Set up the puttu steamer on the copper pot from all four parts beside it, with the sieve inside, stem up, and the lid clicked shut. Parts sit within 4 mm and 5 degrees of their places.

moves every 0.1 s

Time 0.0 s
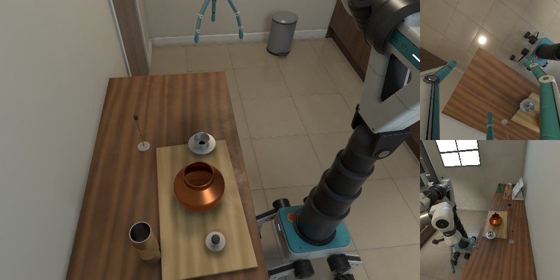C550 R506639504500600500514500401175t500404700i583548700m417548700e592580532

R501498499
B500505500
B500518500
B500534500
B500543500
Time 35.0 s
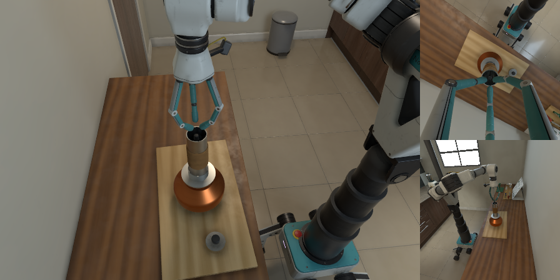C550 R492621365500600500515500401017t500485699i513507700m487507699e529547448

hold
R502493496t500494500i505503500m495503500e502495499
R504488491t500489500i510506500m490506500
R509492474t500485500i513508500m486508500
R514502456t500488500i511507500m489506500
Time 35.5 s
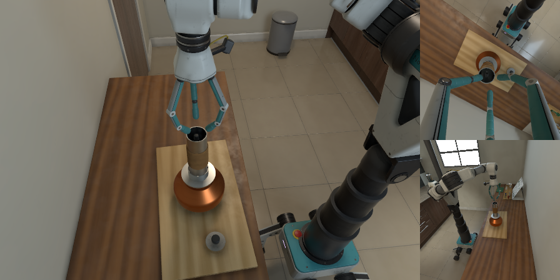C550 R493618361500600500515500401045t500470699i525514700m475515699e529545446

R517518444i506504500e487502459
R517529441e486507456
R517540444e486513458
R517546450e486519461
R514553457499500501500e487523466
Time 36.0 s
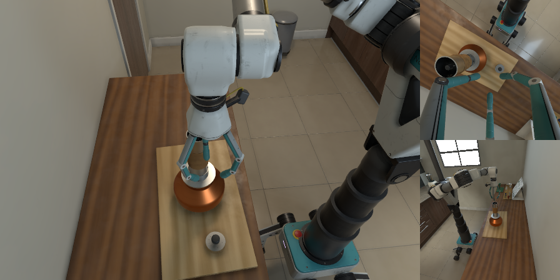C550 R500633338500600501515501401054t500466699i529517700m471516699e524548427

R512558464e488527470
R510562471e488532474
R508565476e489534477
R506567482e490536481
R505568486499500500500e491538483
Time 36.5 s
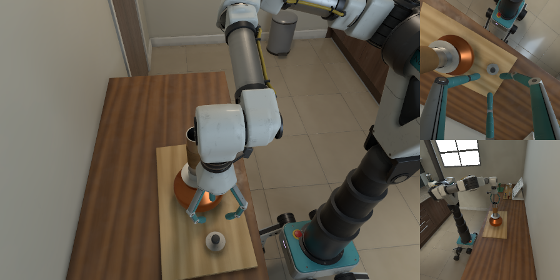C550 R503660327500600500515500401054t500466699i529517700m471516699e519560414

R504569490e492540485
R504566493e494538488
R503553495
R502537497
R501519499
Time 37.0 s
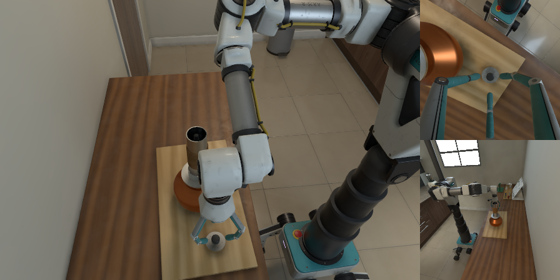C550 R504683324500600500515500401054t500466699i529517700m471516699e517575409

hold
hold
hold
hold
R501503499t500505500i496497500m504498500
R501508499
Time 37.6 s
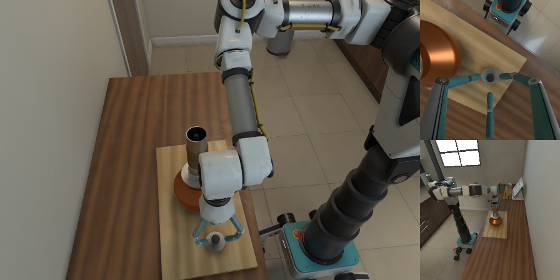C550 R504685325500600499515500401049t500469699i527515700m473515699e517576409

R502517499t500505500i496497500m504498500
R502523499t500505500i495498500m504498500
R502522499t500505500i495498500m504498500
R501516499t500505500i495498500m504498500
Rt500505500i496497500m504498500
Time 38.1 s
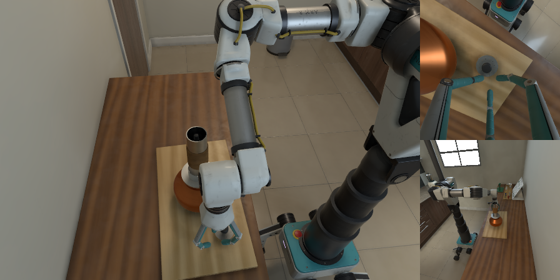C550 R504693324500600500515500401033t500477699i519512700m479512699e516582407

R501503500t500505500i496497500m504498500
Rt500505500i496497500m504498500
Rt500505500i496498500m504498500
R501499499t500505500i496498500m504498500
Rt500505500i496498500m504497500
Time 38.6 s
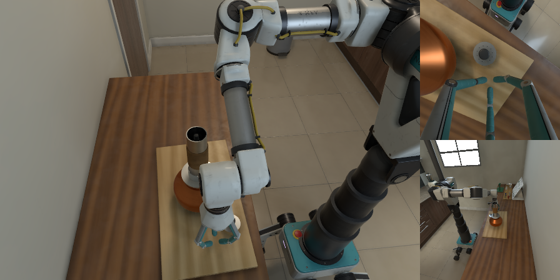C550 R504694325500600499515500401018t500486699i513508700m486509699e516582408

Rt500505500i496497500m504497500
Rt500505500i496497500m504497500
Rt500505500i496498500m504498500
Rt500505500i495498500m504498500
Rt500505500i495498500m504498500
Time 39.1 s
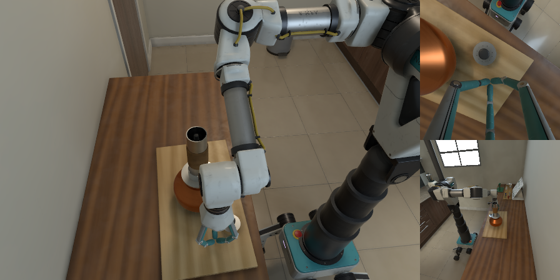C550 R504694325500600499515500401002t500494699i506504700m492505699e516582407

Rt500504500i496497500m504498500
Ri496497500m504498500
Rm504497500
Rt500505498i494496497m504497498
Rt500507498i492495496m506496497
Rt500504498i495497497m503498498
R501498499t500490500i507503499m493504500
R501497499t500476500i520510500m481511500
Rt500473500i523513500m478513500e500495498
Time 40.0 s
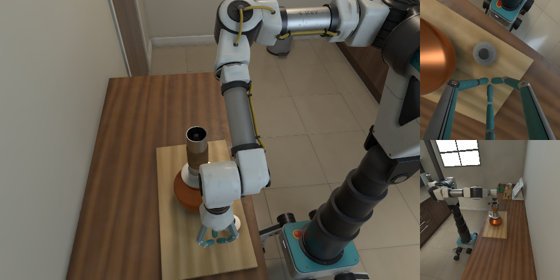C550 R504693324500600499515499401019t500483700i513507700m486508700e516582407

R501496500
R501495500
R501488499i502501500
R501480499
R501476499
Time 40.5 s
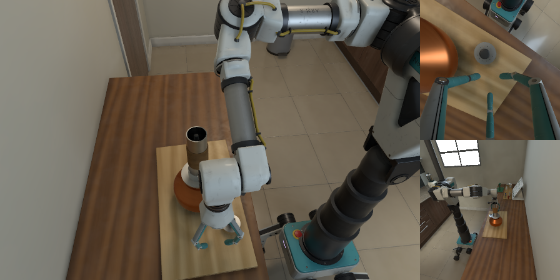C550 R504690325500600499515499401054t500467699i529517700m471517699e517579408

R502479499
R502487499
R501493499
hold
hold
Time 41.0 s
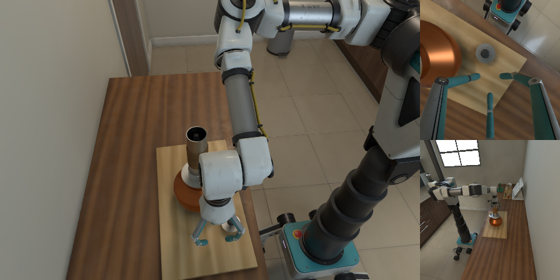C550 R504685325500600499515499401054t500467699i529517700m471517699e517576409

hold
R504499502500505500500
R507498505500509500500
R513497512500515500500
R517495518500518500500
